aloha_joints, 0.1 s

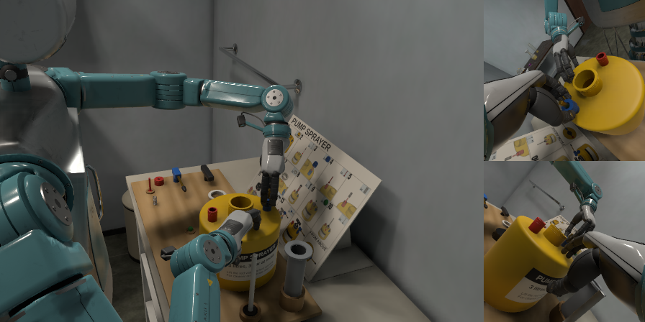R joints 31 44 -58 132 -1 -44 47, 426 -45 151, 44 34 -83, 65 52 55, 70, tips 15 4 124, 24 89 126, 7 89 125. L joints 88 17 -81 62 115 -79 -72, 518 37 199, 0 0 -100, 39 92 0, 22, tips 14 -28 124, 24 -65 125, 6 -66 125. Torso joints 326. Base. Camera 143 -644 696, 36 81 -47, 92 -39 5
[1.536, 0.298, -1.409, 1.084, 2.004, -1.381, -1.248, 0.23, 0.014, -0.028, 0.124, 0.024, -0.065, 0.125, 0.006, -0.066, 0.125, 0.537, 0.761, -1.018, 2.309, -0.019, -0.776, 0.821, 0.73, 0.015, 0.004, 0.124, 0.024, 0.089, 0.126, 0.007, 0.089, 0.125, 0.326, 0.000, 0.000, 0.000]

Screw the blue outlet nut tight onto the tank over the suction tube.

[1.551, 0.163, -1.395, 0.849, 2.022, -1.592, -1.554, 0.09, 0.014, -0.032, 0.123, 0.024, -0.063, 0.124, 0.006, -0.064, 0.124, 0.545, 0.758, -1.032, 2.296, 0.004, -0.794, 0.814, 0.58, 0.015, 0.005, 0.124, 0.024, 0.089, 0.125, 0.006, 0.076, 0.125, 0.326, 0.000, 0.000, 0.000]
